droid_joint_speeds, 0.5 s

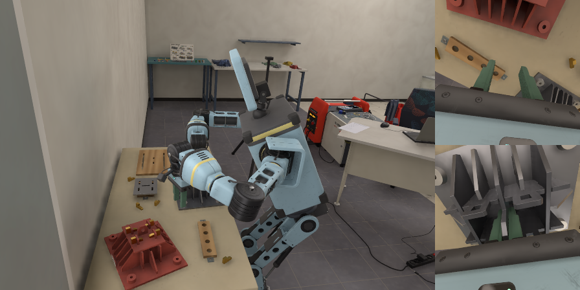R joints 116 8 -92 104 -91 88 81, 392 41 914, 0 0 -100, 26 -97 0, 6. L joints 118 69 -78 114 96 -102 81, 441 355 1005, 0 0 -100, 57 -82 0, 44. Torso joints 405. Base. Camera 320 1347 1677, -1 -92 -40, -100 -1 5

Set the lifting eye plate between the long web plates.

[0.00, 0.00, 0.00, 0.00, 0.00, 0.00, 0.00, 0.80, 0.00, 0.00, 0.00, 0.00, 0.00, 0.00, 0.00, 0.60, 0.000, 0.000, 0.000, 0.000]
